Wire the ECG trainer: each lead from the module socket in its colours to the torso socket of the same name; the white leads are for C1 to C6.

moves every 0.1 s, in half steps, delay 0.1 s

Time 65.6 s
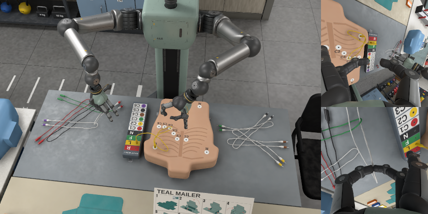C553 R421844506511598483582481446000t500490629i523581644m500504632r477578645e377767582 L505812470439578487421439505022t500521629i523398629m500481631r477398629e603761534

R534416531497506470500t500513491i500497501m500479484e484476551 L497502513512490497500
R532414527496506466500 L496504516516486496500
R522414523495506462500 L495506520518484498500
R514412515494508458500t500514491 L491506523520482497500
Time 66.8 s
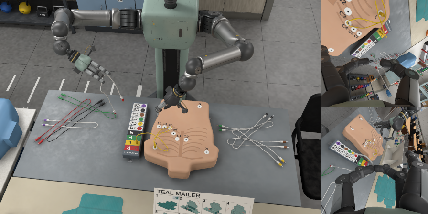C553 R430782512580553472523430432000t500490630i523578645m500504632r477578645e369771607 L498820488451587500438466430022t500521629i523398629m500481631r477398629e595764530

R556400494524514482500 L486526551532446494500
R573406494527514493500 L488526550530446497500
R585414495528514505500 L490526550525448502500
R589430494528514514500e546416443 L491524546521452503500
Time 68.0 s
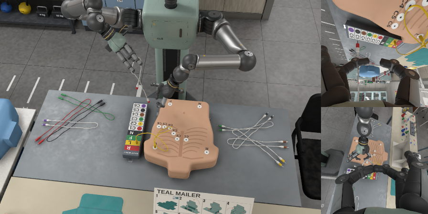C553 R473754508566572478508464407000t500490630i523577645m500504632r477577646e391740581 L491834510447584492514499401022t500521629i523398629m500481631r477398629e602780529

hold
R505498503r500501499
L500498502
hold
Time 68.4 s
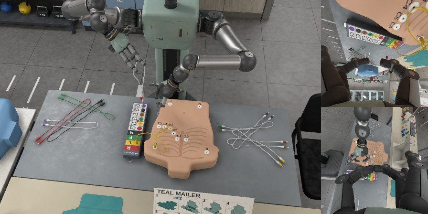C553 R475754508566571478508464407000t500490630i523578645m500504632r477577645e391740581 L491834510446584492516500401022t500521629i523398629m500481631r477398629e602781529

hold
L500498502500498500500
B501500500
B507500502
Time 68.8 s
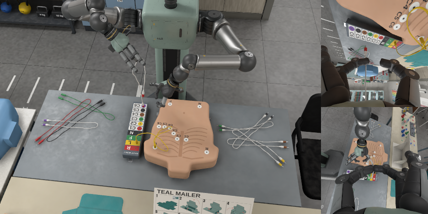C553 R475754508567571478508464407000t500490630i523577645m500504632r477578645e391740581 L491834510446584491516500401022t500521629i523398629m500481631r477398629e602781529

L502498501 B518500505
B530500509
B540500511
B543500512
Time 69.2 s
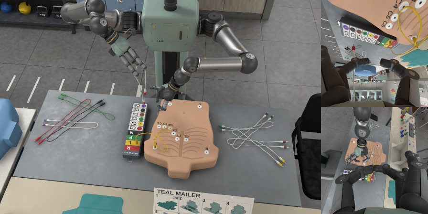C553 R476754496567571480510464407000t500490630i523577645m500504632r477578645e392740566 L493834498447584490519500402022t500521629i523398629m500481631r477398629e603781520

B543500512
B539500512
B530500509
B518500505
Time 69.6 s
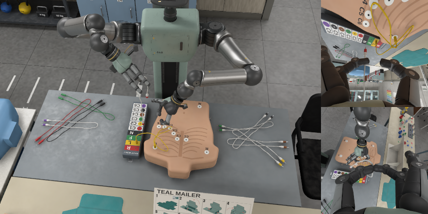C553 R480754477568571482514464408000t500490630i523577645m500504632r477578645e392740545 L496834480447584488522501402022t500521629i523398629m500481631r477398629e606781506

hold
hold
hold
hold
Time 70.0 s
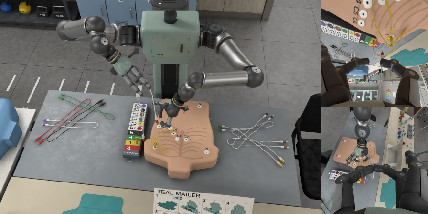C553 R480753477568571482514464408000t500490630i523577645m500504632r477578645e392740544 L497834480447584488522500402022t500521629i523398629m500481631r477398629e606781505

hold
hold
hold
hold
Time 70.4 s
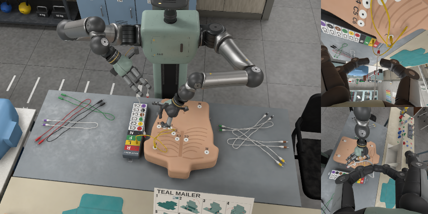C553 R480754475568571483514464408000t500490630i523577645m500504632r477578645e393740543 L497834479447584488522500403022t500521629i523398629m500481631r477398629e606781505

hold
hold
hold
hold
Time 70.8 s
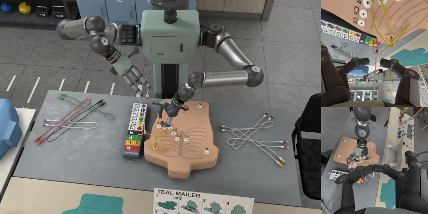C553 R480754476568571482514464408000t500490630i523577645m500504632r477578645e392740543 L497834479447584488522500403022t500521629i523398629m500481631r477398629e606781505

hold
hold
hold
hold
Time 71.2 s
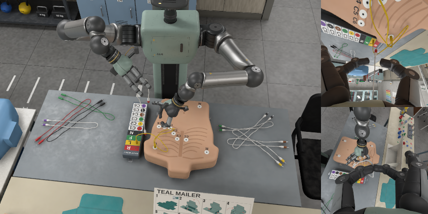C553 R480754476568571482514464408000t500490630i523577645m500504632r477578645e392740543 L497834479447584488522500403022t500521629i523398629m500481631r477398629e606781505

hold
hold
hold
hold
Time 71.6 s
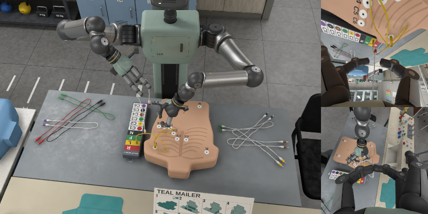C553 R480754476568571482514464408000t500490630i523577645m500504632r477578645e392740543 L497834479447584488522500403022t500521629i523398629m500481631r477398629e606781505

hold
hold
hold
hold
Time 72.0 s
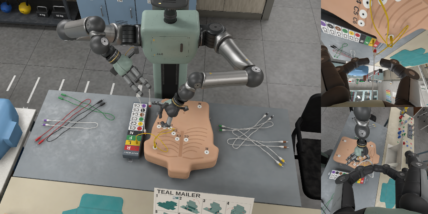C553 R480754476568571482514464408000t500490630i523577645m500504632r477578645e392740543 L497834479447584488522500403022t500521629i523398629m500481631r477398629e606781505

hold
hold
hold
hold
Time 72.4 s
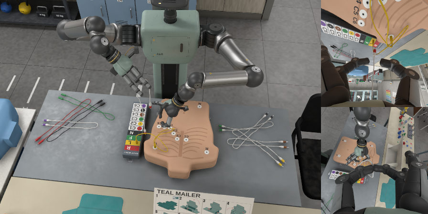C553 R480754476568571482514464408000t500490630i523577645m500504632r477578645e392740543 L497834479447584488522500403022t500521629i523398629m500481631r477398629e606781505

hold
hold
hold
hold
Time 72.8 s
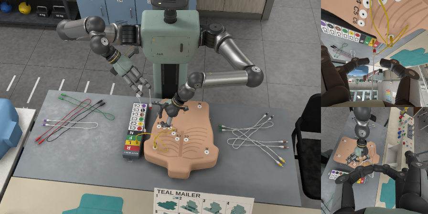C553 R480754476568571482514464408000t500490630i523577645m500504632r477578645e392740543 L497834479447584488522500403022t500521629i523398629m500481631r477398629e606781505

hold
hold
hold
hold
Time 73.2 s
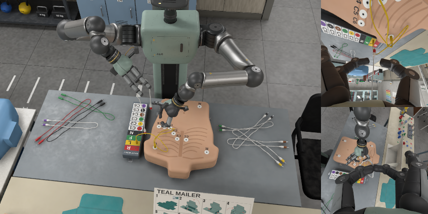C553 R480754476568571482514464408000t500490630i523577645m500504632r477578645e392740543 L497834479447584488522500403022t500521629i523398629m500481631r477398629e606781505

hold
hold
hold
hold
L488510501
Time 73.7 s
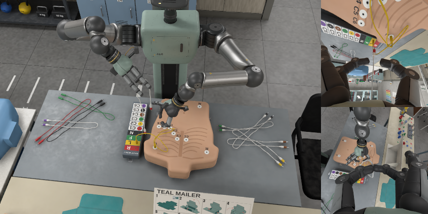C553 R480754476568571482514464408000t500490630i523577645m500504632r477578645e392740543 L497834479447584488522500403022t500521629i523398629m500481631r477398629e606781505

L471520499
L460522498
L458520496
L461514493
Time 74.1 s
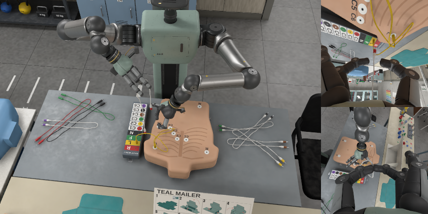C553 R480754476568571482514464408000t500490630i523577645m500504632r477578645e392740543 L490838478447584488522500402022t500521629i523398629m500481631r477398629e599783502

L468506494
L477502498
L485500499
hold
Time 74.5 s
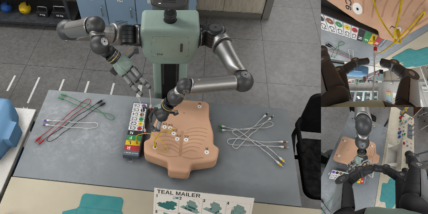C553 R480754476568571482514464408000t500490630i523577645m500504632r477578645e392740543 L483840477447584488522500402022t500521629i523398629m500481631r477398629e593784500

hold
hold
hold
L490512500498502500500
L479524499
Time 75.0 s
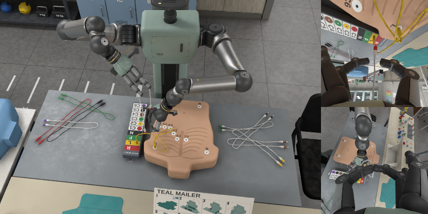C553 R480754476568571482514464408000t500490630i523577645m500504632r477578645e392740543 L483840476447584488522500402022t500521629i523398629m500481631r477398629e592784499

L470526497
L472518495
L479510499
L488504501t500498500m500502500
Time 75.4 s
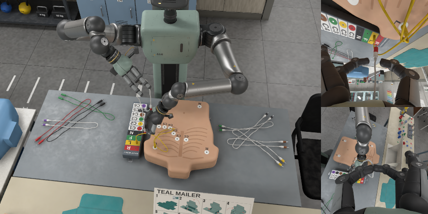C553 R480754476568571482514464408000t500490630i523577645m500504632r477578645e392740543 L476846475447584488521500402022t500521629i523398629m500481631r477398629e587787498

L494500501t500495500m500505500
hold
Lt500496500m500505500
Lt500497500m500505500
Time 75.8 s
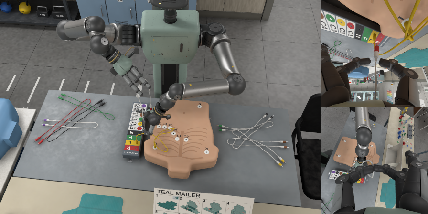C553 R480754476568571482514464408000t500490630i523577645m500504632r477578645e392740543 L475846475447584488521500402014t500517629i523398629m500485631r477398629e586787498

Lt500497500m500505500
Lt500497500m500505500
Lt500496500m500505500
Lt500496500m500505500
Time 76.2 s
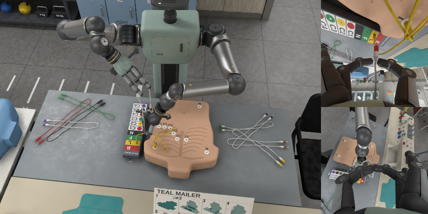C553 R480754476568571482514464408000t500490630i523577645m500504632r477578645e392740543 L475846475447584488521500402005t500514629i523398629m500491631r477398629e586787498

Lt500496500m500505500
Lt500500499m500501499
Lt500495496i500503502m500509494r500502502
Lt500490493i500506505m500516489r500505504
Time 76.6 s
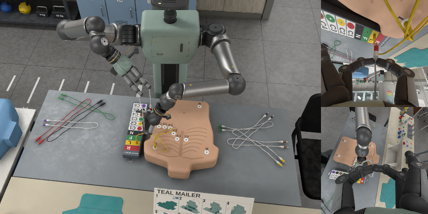C553 R480754476568571482514464408000t500490630i523577645m500504632r477578645e392740543 L475846475447584488521500402002t500513630i523398629m500493631r477398629e586787498

Lt500487492i500506505m500520486r500506505
Li500506505r500506505
Li500506505r500506505
Li500507505r500507505
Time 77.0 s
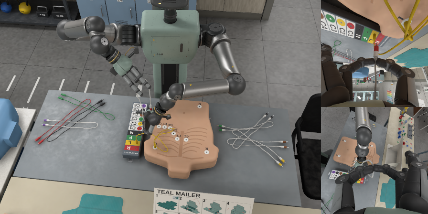C553 R480754476568571482514464408000t500490630i523577645m500504632r477578645e392740543 L475846475447584488521500402001t500512629i523405635m500493631r477404635e586787498

Lt500487491i500507504m500520485r500507505
Li500507504r500507504
L501498506i500507504r500507504
R503502503 L495498522500496500500i500507504r500507504
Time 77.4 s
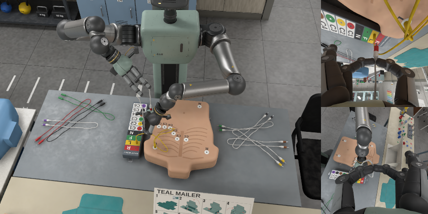C553 R480754476568571482514464408000t500490630i523577645m500504632r477578645e392740543 L475846475447584488521500402001t500512629i523413640m500493631r477413640e586787498

R503506503 L488500542500490500500i500507504r500507504
R503518503 L478508561500484502500i500507503r500507504
R503532503 L474516570500482502500
R500558502 L475538572502480500500e462518495
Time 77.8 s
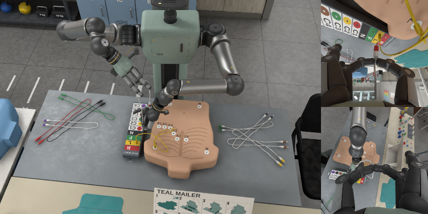C553 R480757476568571482514464408000t500490630i523577645m500504632r477578645e391743543 L471847485447583484530500405001t500512629i523420644m500493631r477419644e581789497

R500578502 L477556565502478500500e458528496
R502580501 L484562545502480500500e467536498
R503570503 L494560526500486500500e482538500
R505554503 L501548512500492502500e495532503
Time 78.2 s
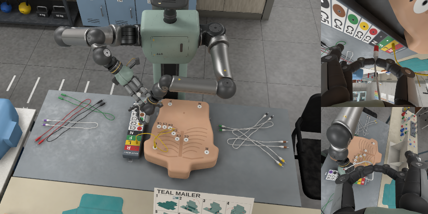C553 R480773476568571482514464408000t500490630i523577645m500504632r477578645e385752543 L466860496451584477544501410001t500512629i523422645m500493631r477421645e574796497

R505538503 L504534507500494502500
R503518503 L503516503
hold
L500498502
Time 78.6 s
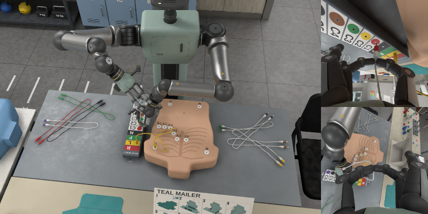C553 R480780476568571482514464408000t500490630i523577645m500504632r477578645e383755543 L467866497451583475547502412001t500512629i523422645m500493631r477421645e574799497

hold
hold
hold
hold
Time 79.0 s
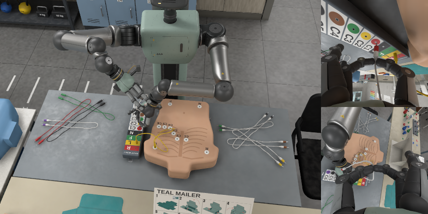C553 R480780476568571482514464408000t500490630i523577645m500504632r477578645e384755543 L466866497451584475547502412001t500512629i523422645m500493631r477421645e574799497

R503502503 L500500502
R503506503 L496500501
R502508501 L494502501
R502510501 L494502501
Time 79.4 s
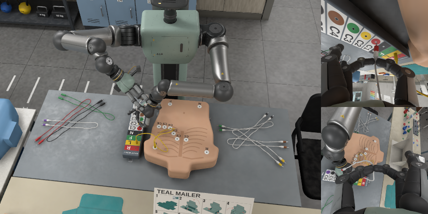C553 R480781476568571482514464408000t500490630i523577645m500504632r477578645e383756543 L465866497451584475547502412001t500512629i523422645m500493631r477421645e573799497

R502510501 L496502501
R502508501 L500502502
R503508503 L503504503
R503506503 L503506503
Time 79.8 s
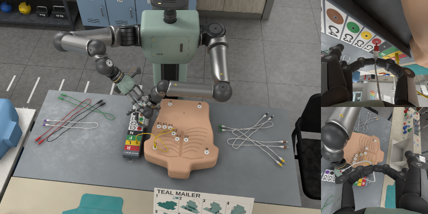C553 R480784476568571482514464408000t500490630i523577645m500504632r477578645e383757543 L465868497451584475547502412001t500512629i523422645m500493631r477421645e572800498

L502508501
L502508501
L502506501
hold
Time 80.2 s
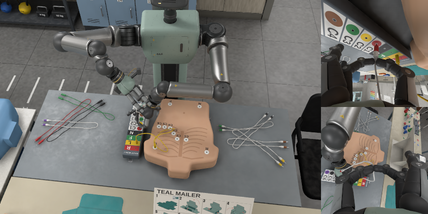C553 R480784476568571482514464408000t500490630i523577645m500504632r477578645e383757543 L465869497451583475547502412001t500512629i523422645m500493631r477421645e572801498

hold
hold
L502504501t500481486i500498500m500528476r500499499
L500506502t500477481i500499500m500533467
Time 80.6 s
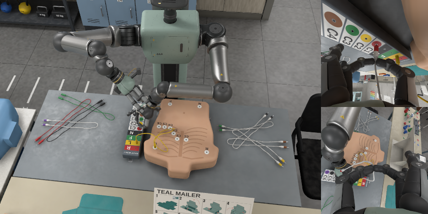C553 R480784476568571482514464408000t500490630i523577645m500504632r477578645e383757543 L465869497451583476547502412001t500512629i523422645m500493631r477421645e572801498

L502508500t500476480m500534465r500501500
L502512501i500501500
L502516501
L502518501i500501500
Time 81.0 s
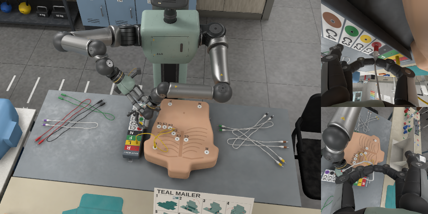C553 R480784476568571482514464408000t500490630i523577645m500504632r477578645e383757543 L465870497451583475547502412001t500512629i523422645m500493631r477422645e572802498

L502518501
L502518501
L502522501
L502526501
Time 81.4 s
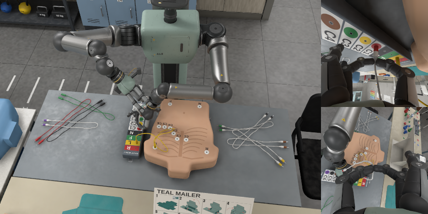C553 R480784476568571482514464408000t500490630i523577645m500504632r477578645e383757543 L465871497450583475547502412001t500512629i523423645m500493631r477422645e573803498

L502530501501500498500
L502534501
L503538503
L500500500500500500500
